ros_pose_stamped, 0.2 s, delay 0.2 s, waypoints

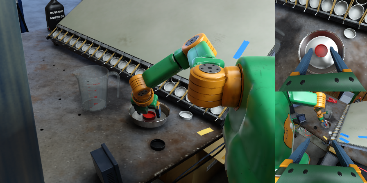R 246 -85 326, 29 75 -60, 96 -27 12, 80. L 453 307 33, 60 -12 -79, -21 -98 -1, 60. Camera -499 283 640, 88 6 -48, 8 -100 2
right_pose: {position: {x: 0.2459, y: -0.0853, z: 0.3261}, orientation: {x: -0.697, y: -0.560, z: -0.387, w: 0.227}}
right_gripper: {position: 0.0800}
left_pose: {position: {x: 0.4532, y: 0.3073, z: 0.0334}, orientation: {x: 0.941, y: -0.100, z: 0.321, w: 0.028}}
left_gripper: {position: 0.0598}

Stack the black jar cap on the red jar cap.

right_pose: {position: {x: 0.2461, y: -0.0851, z: 0.3261}, orientation: {x: -0.697, y: -0.560, z: -0.387, w: 0.226}}
left_pose: {position: {x: 0.4216, y: 0.3032, z: 0.0723}, orientation: {x: 0.941, y: -0.103, z: 0.321, w: 0.028}}
left_gripper: {position: 0.0641}
